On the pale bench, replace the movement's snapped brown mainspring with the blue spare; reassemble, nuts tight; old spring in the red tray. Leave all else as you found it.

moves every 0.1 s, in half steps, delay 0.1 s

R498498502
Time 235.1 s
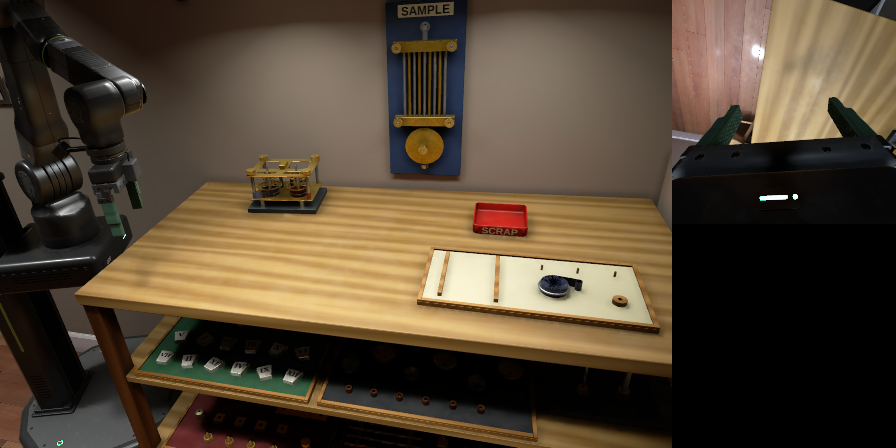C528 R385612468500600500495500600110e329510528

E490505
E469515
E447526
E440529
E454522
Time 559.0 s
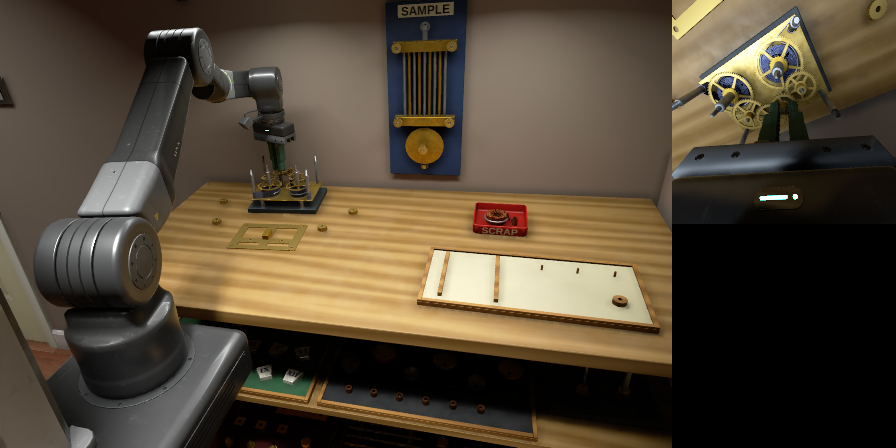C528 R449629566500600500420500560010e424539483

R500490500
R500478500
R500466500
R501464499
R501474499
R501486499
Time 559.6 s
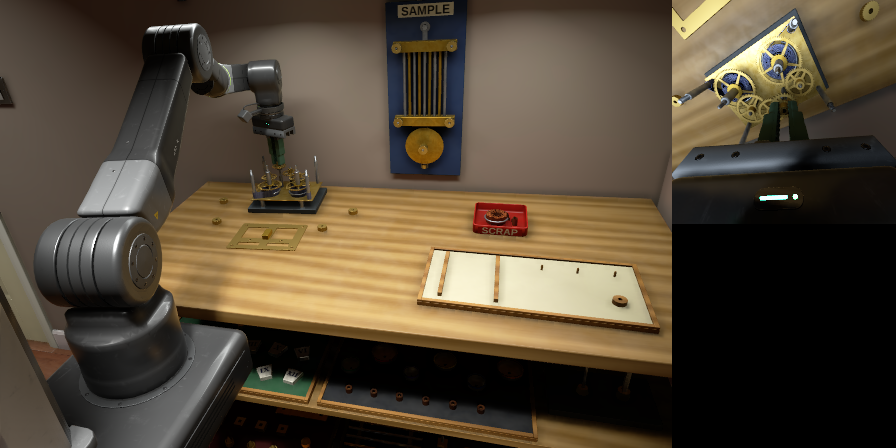C528 R449624566500600500420500560010e424536482

R499494499
R499496499
hold
hold
hold
R503502497
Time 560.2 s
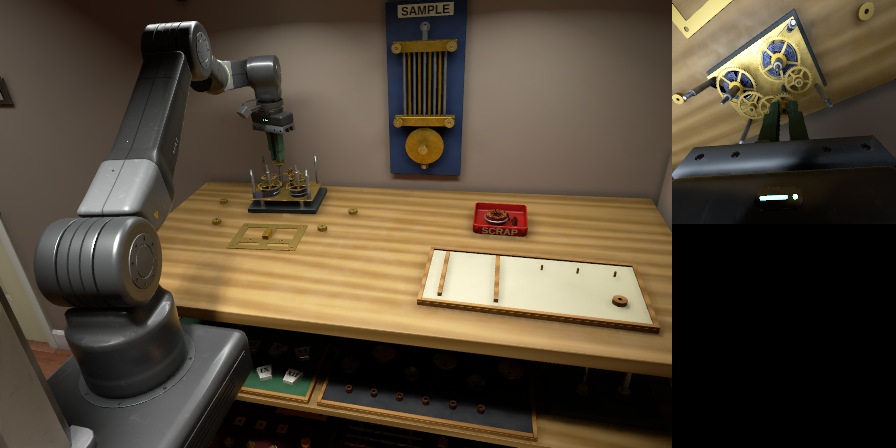C528 R449623567500600500420500560010e424536481

R503506497
R503510497
R503512497
R501510499
R503508500
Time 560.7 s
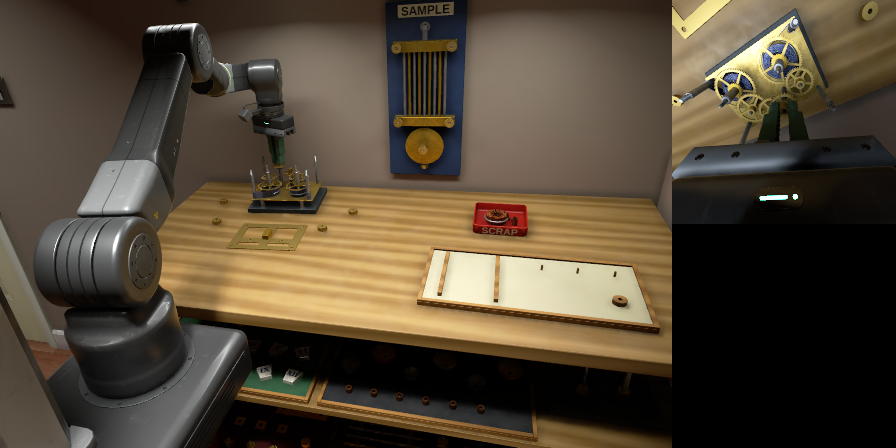C528 R449625566500600500420500560010e424537482

R503508500
R503508500
R503508500
R501498499500500500500
hold
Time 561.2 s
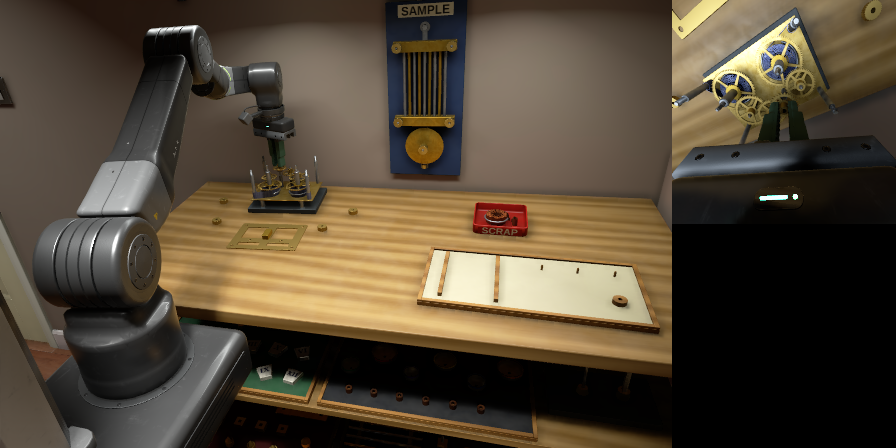C528 R449627566500600500420500560010e424538482

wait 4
R504498499501500499500
R504502499
R504506499
R503510500
R503514500
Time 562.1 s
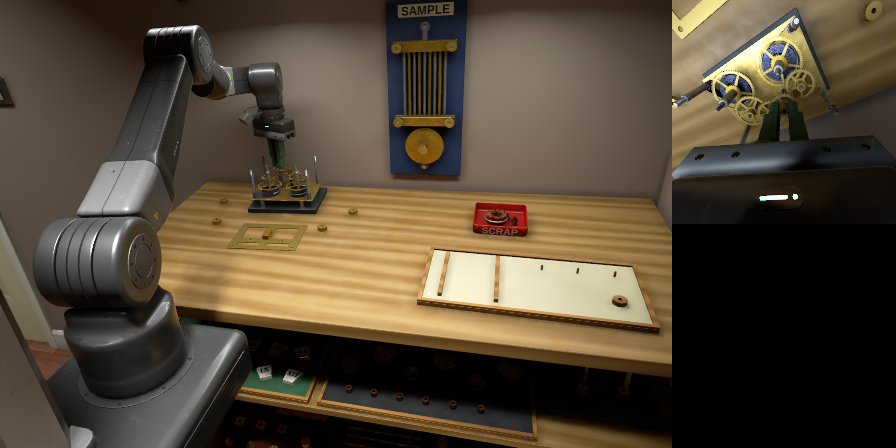C528 R449627566500600500420500560010e424538483

R503514500
R503512500
R503510500
R504510499
R501498499500500500500
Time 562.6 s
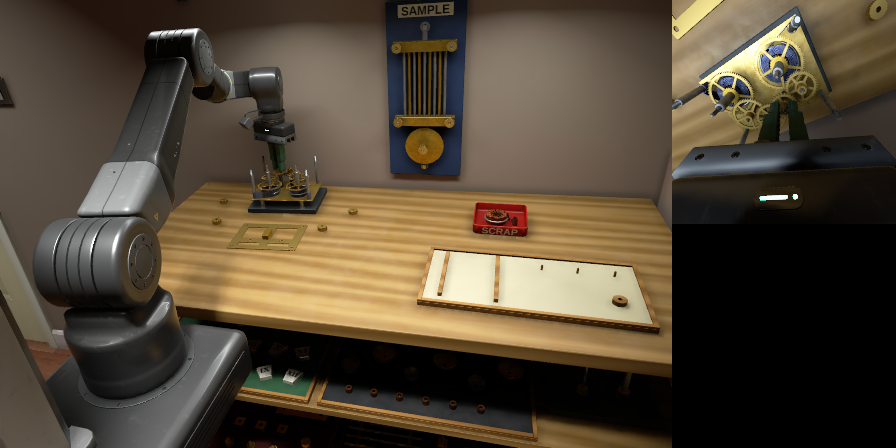C528 R449629566500600500420500560010e424539483

hold
hold
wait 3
R503500500
R503502500
R503506500
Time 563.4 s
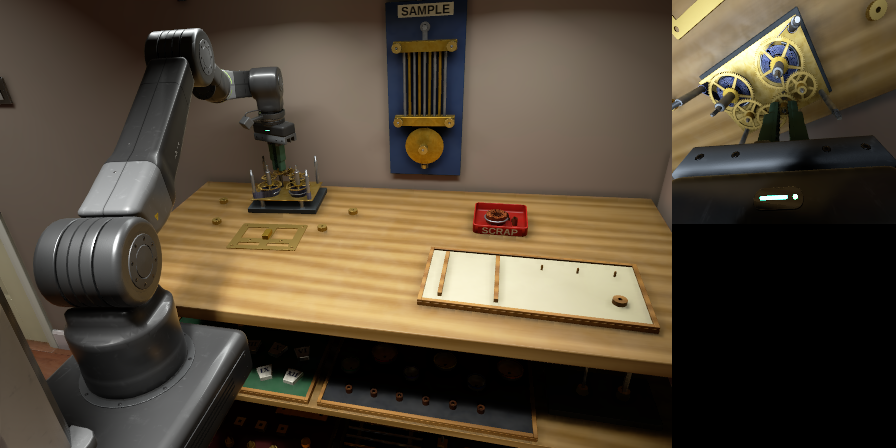C528 R449629566500600499420500560010e424540483

R503510500
R503512500501500499500
R503514500
R501500499500500500500
hold
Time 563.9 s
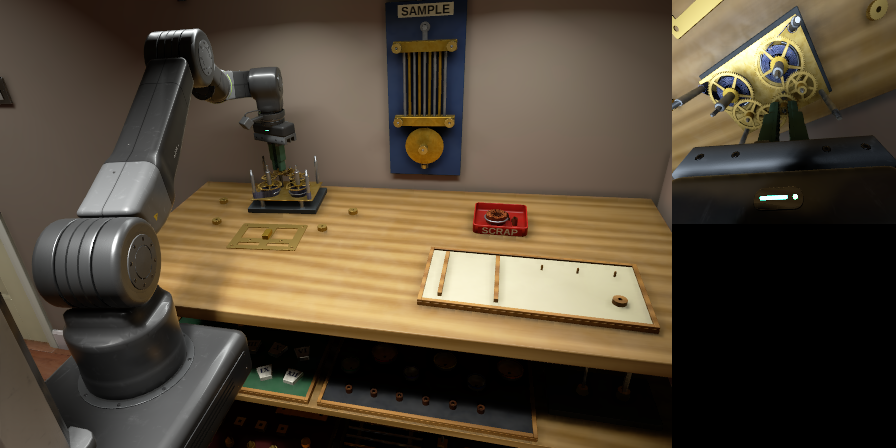C528 R449629566500600500420500560010e424540483

hold
hold
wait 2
R503488500
R503478500
R503466500
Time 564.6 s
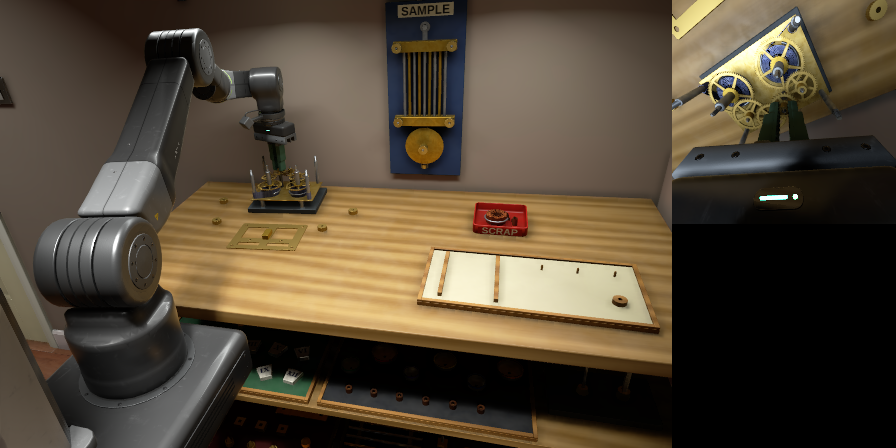C528 R449629566500600499420500560010e424539483

R503464500
R503472500
R504484499
hold
R501494499501500499500
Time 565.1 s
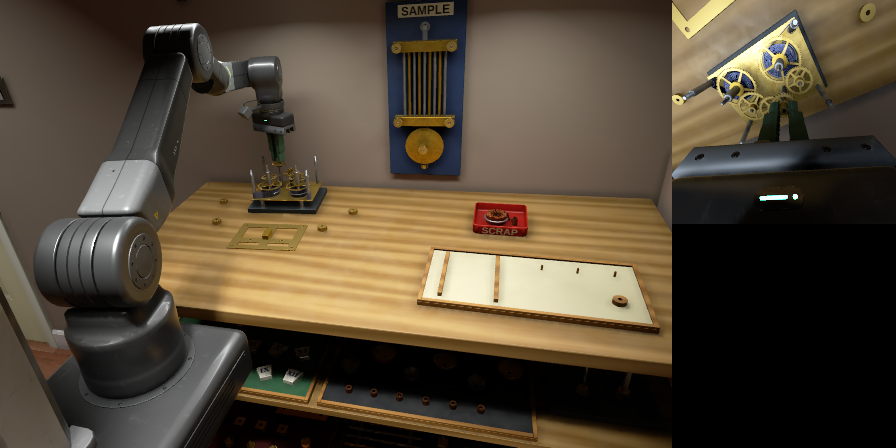C528 R450623567500600499420500560010e424537482

hold
R500498497
hold
R497502497
R494506497
R494510497
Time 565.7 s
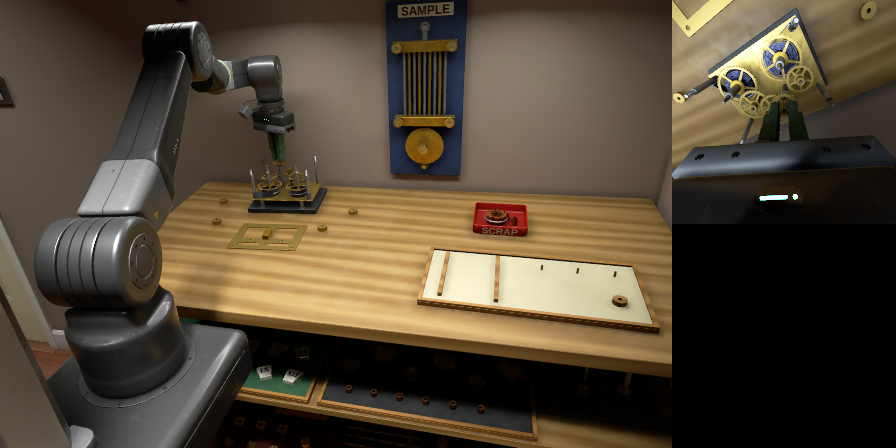C528 R450623567500600500420500560010e424536482

R499510499
R499510499
R499508499
R499508499
R499508499
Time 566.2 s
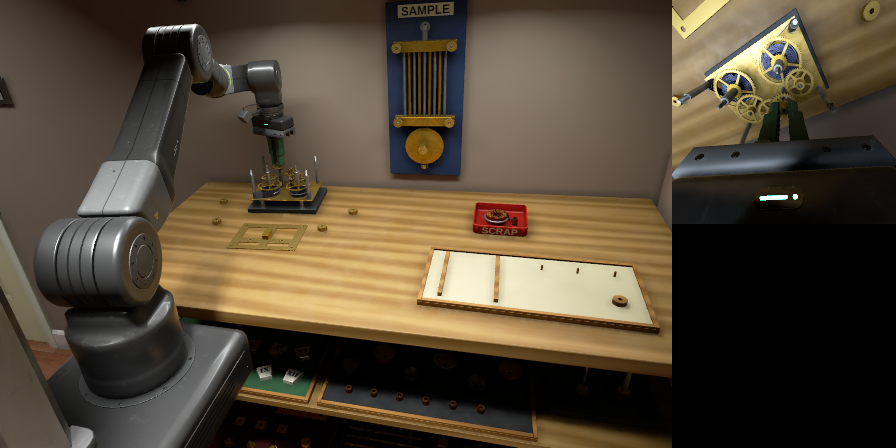C528 R449626566501600500420501560010e424538482

R499510499
R499508499
R499508499
R499508499
R499510499501500501500
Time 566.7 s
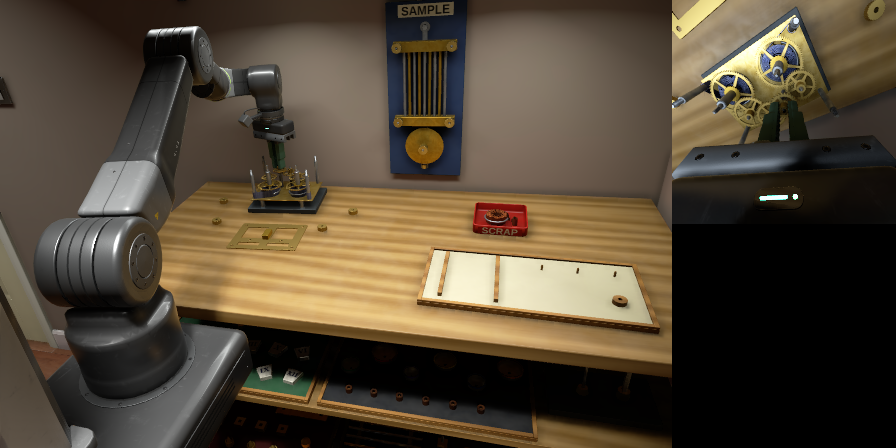C528 R449629566501600500420501560010e424539483

R499510499
R499508499
R499498499
hold
hold
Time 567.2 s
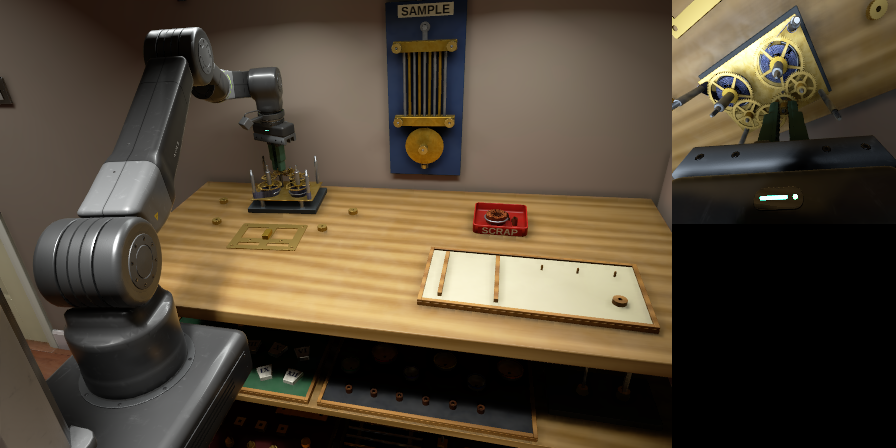C528 R449630566500600500420500560010e424539483

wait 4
R499502499
R499504499
R499508499
R499512499
hold
R500500500
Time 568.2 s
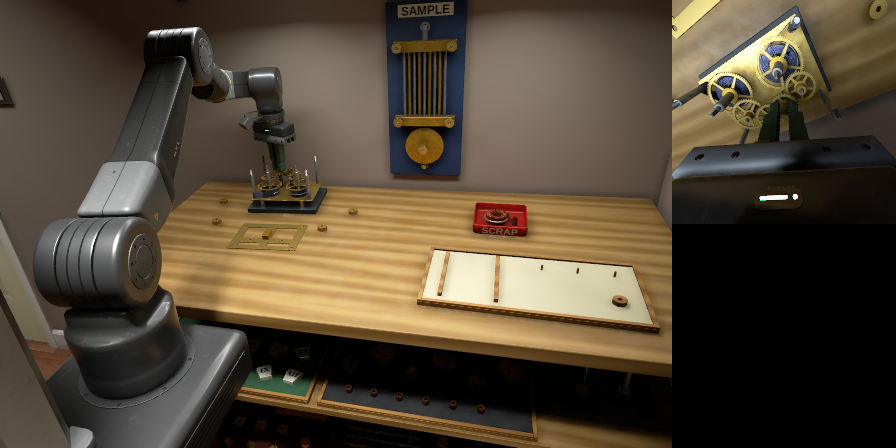C528 R449630566500600500420500560010e424539483

hold
hold
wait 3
R499500499
R499504499
R499506499
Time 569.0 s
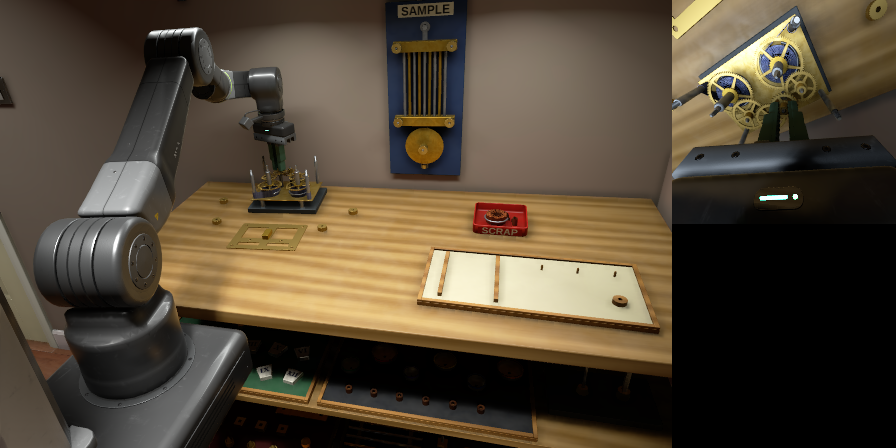C528 R449630566500600500420500560010e424539483

R499510499
R499512499
R499514499
hold
R500500500
hold
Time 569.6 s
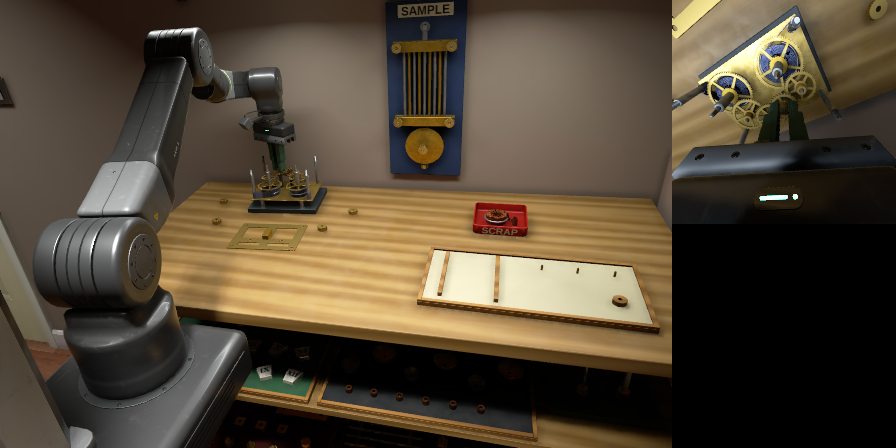C528 R449630566500600500420500560010e424539483

hold
hold
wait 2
R499488499
R499478499
R499468499
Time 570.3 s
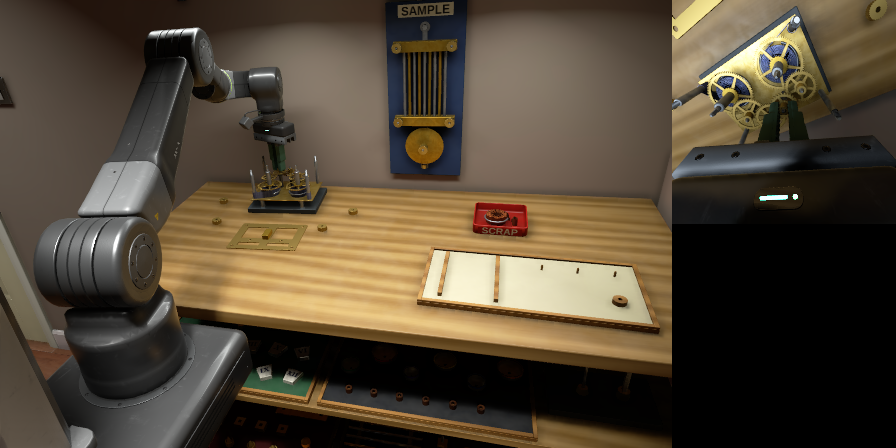C528 R449628566500600500420500560010e424538482

R499464499
R499472499
R499484499
hold
hold
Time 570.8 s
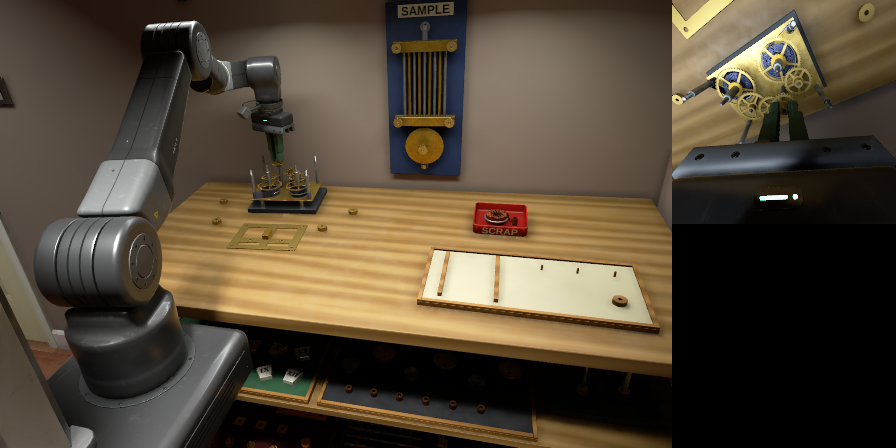C528 R449622567500600500420500560010e424536481

hold
R501500499
R503504500
R503508500
R501510499
R500512500
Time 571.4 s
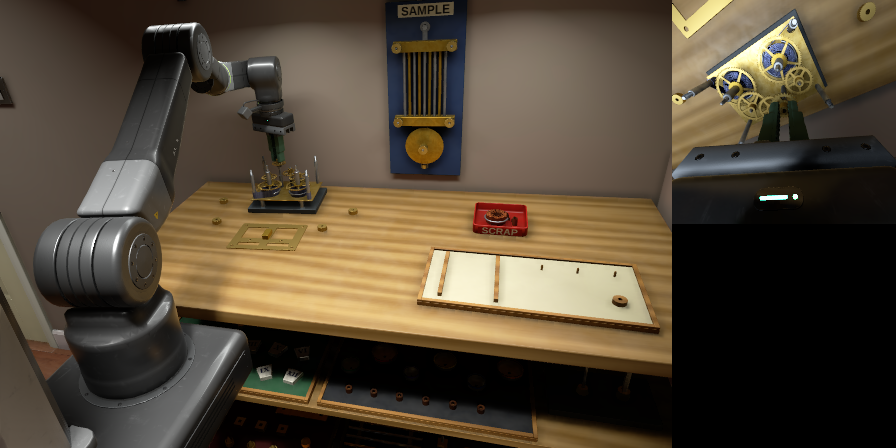C528 R449624567500600500420500560010e424537482

R500510500
R500508500
R500508500
R500508500
R500510500
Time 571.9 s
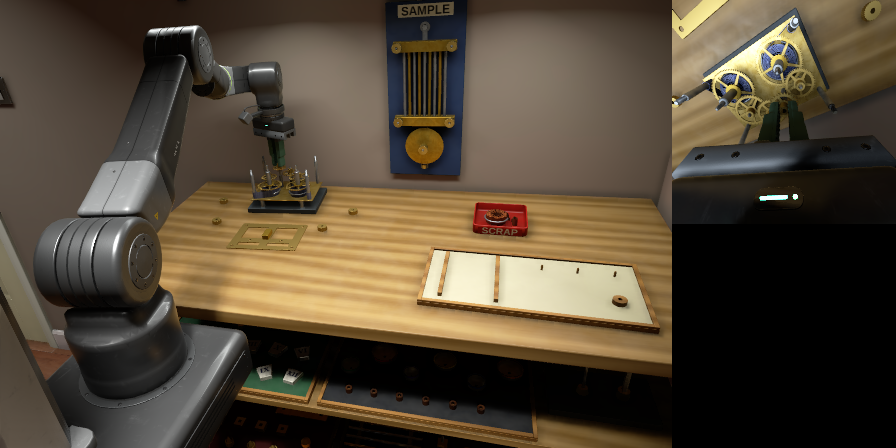C528 R449627566500600500420500560010e424538483

R500498497500500500500
R500496500500500500500
hold
hold
hold
hold
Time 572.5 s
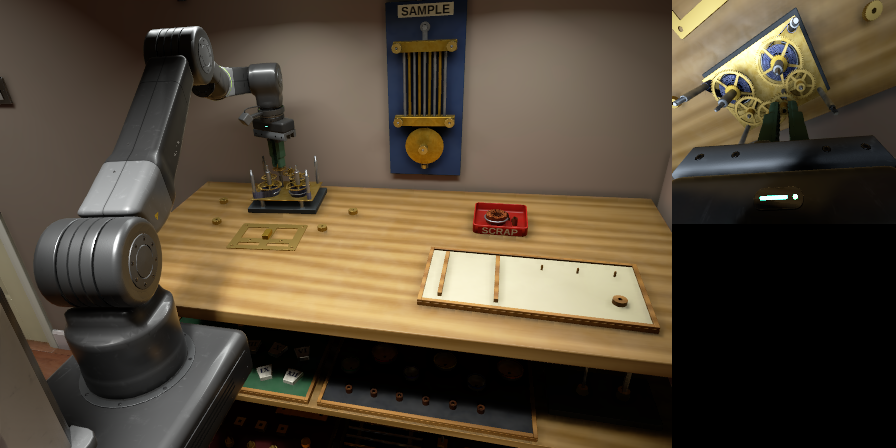C528 R449627566500600499420500560010e424538483

hold
R501500501
R501504501
R501508501
R501510501
R501512501
R501512501
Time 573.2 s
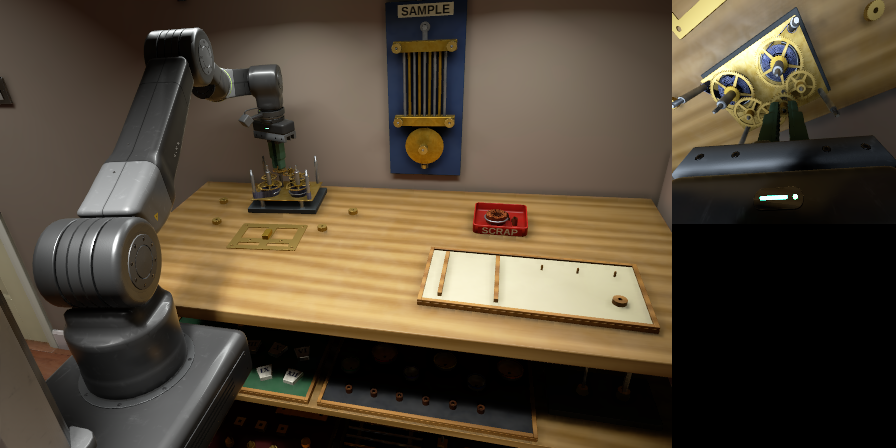C528 R449629566500600499420500560010e424539483

R501512501
R501510501
R500498500
hold
hold
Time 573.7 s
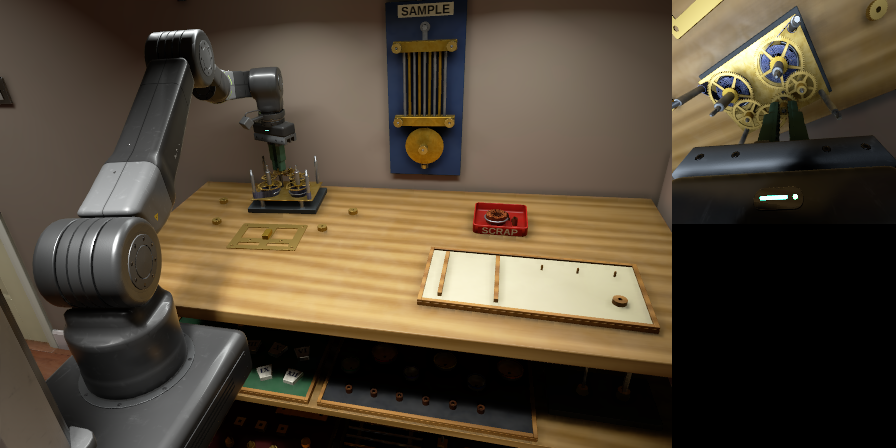C528 R449630566500600499420500560010e424540483

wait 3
R501500501
R501502501
R501506501
R501510501
R501512501
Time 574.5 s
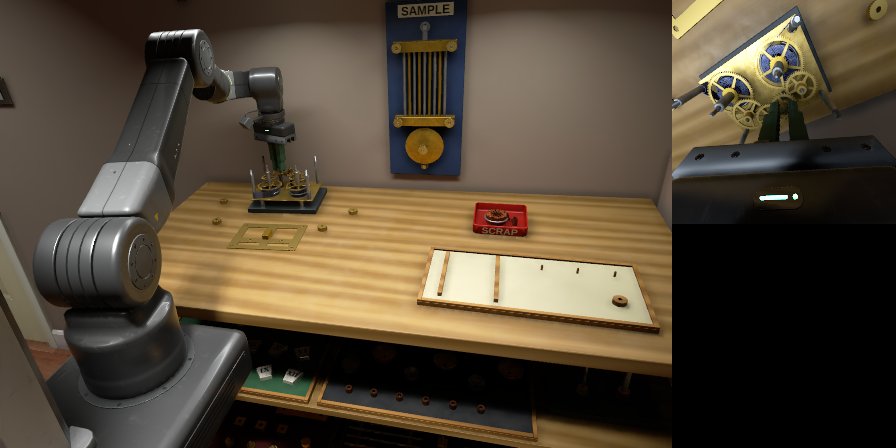C528 R449630566500600499420500560010e424540483

hold
R500500500
hold
hold
hold
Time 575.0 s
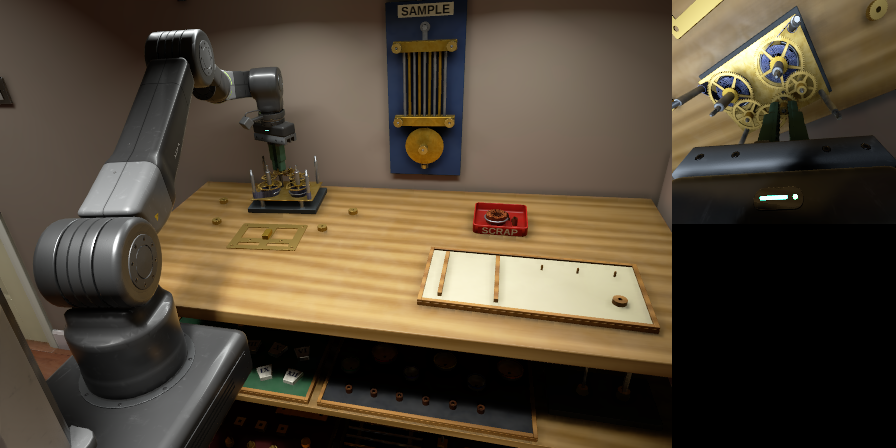C528 R449630566500600499420500560010e424540483

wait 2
R501488501
R501478501
R501466501
R501464501
R501472501
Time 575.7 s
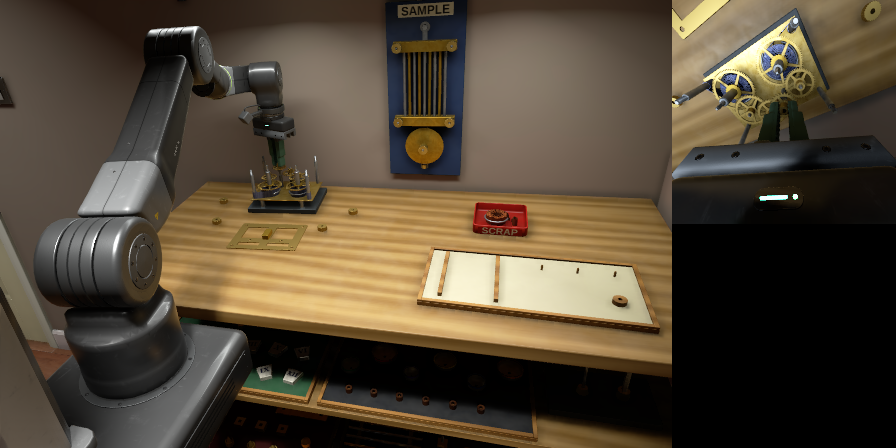C528 R449625567500600499420500560010e424538482

R500482500
hold
hold
hold
R501500496
R500504494
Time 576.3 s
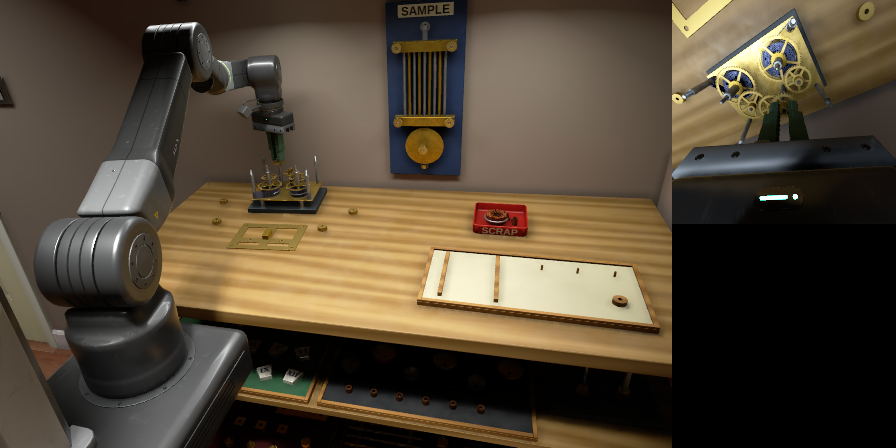C528 R449623567500600500420500560010e424537482

R501506493
R500508494
R500508497
R500510497
R500510497
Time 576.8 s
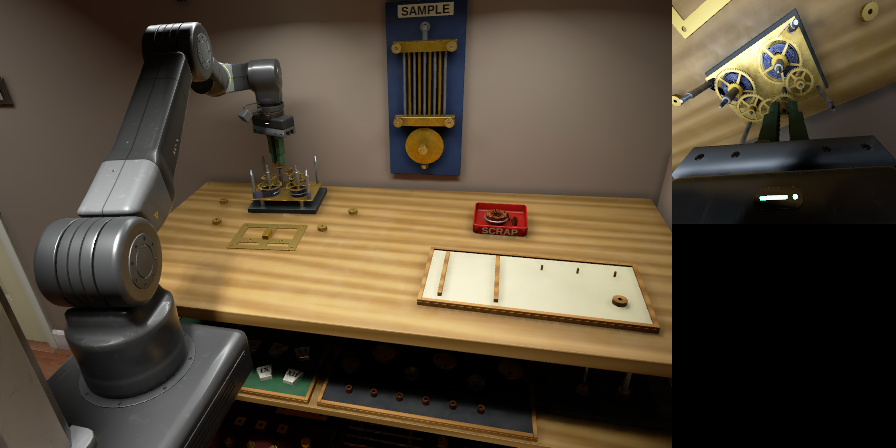C528 R449625566500600500420500560010e424537482

R500510497
R500508497
R500508497
R500508497
R500508497
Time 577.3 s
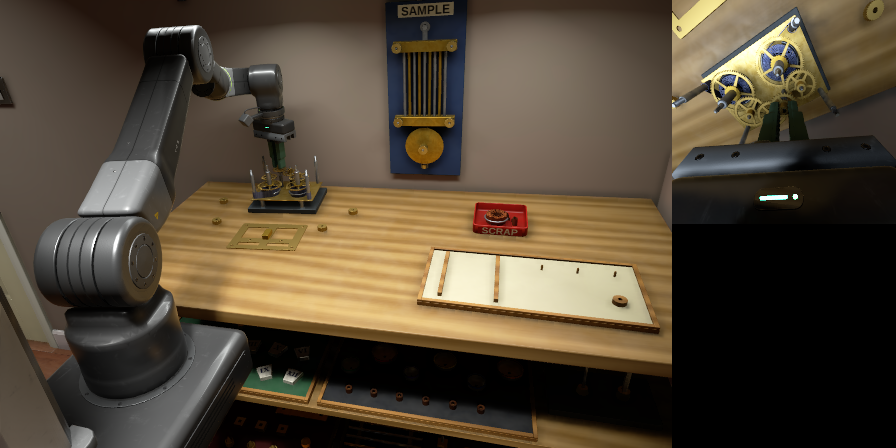C528 R449628566500600500420500560010e424538482

R501508496
R501508496
R500508497
R500510497
R501498499500500500500
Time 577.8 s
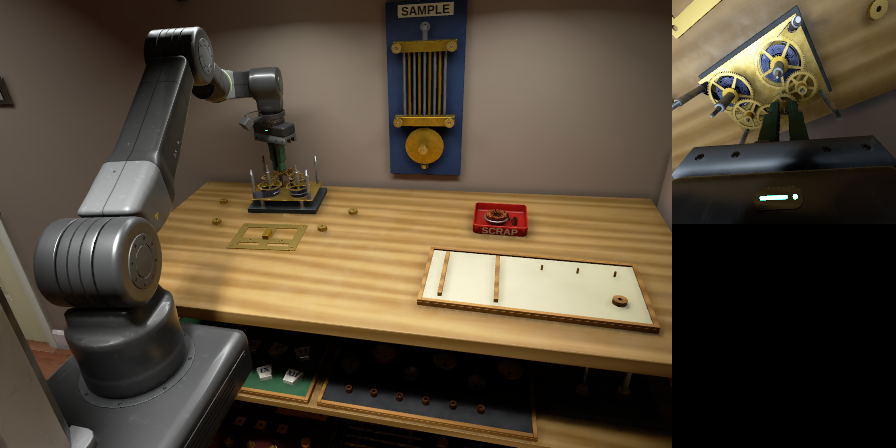C528 R449630566500600500420500560010e424539483

R500498497
hold
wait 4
R500500497
R500504497
R500508497
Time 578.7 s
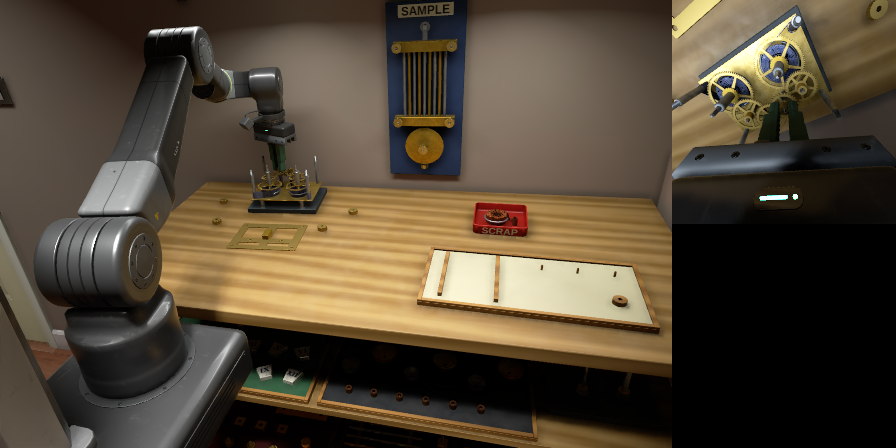C528 R449630566500600500420500560010e424539483

R500512497
hold
R501500499
hold
R500500497
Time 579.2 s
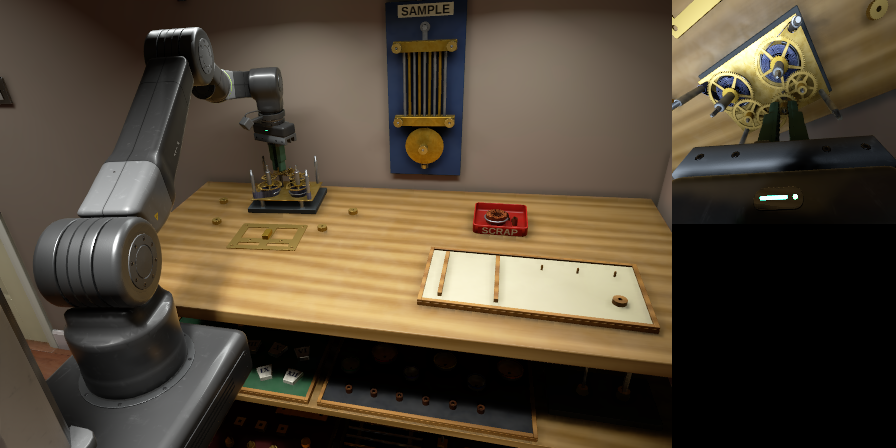C528 R449630566500600500420500560010e424539483

hold
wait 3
R500502497
R500506497
R500510497
R500512497
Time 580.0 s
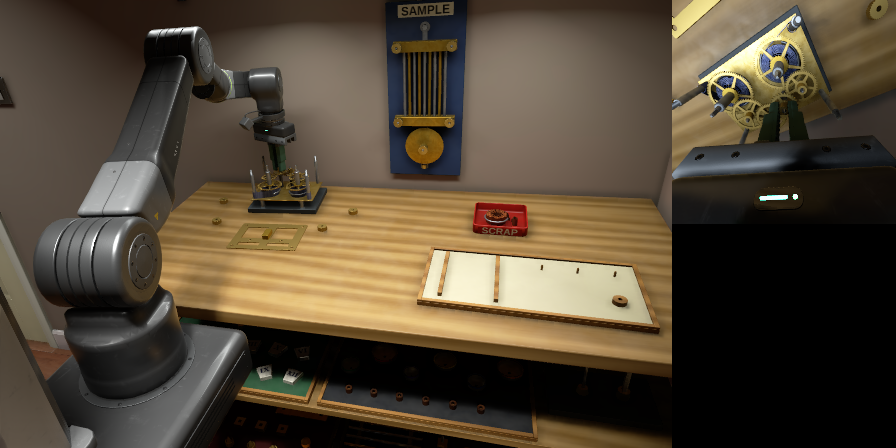C528 R449630566500600501420500560010e424539483

hold
hold
R500502497
R500490497
R500476497
R500466497
